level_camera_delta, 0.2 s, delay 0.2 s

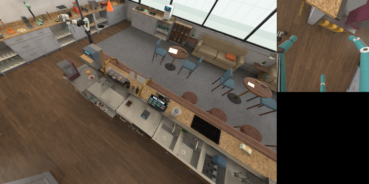R -1527 1252 2435, -2 93 -36, -70 -26 -66, 175, tips 0 -96 200, 83 48 200, -83 48 200. Base. Camera 1662, 8 84 54, 100 -9 0

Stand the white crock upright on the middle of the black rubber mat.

R499500500500500500500m500500500 B470403520
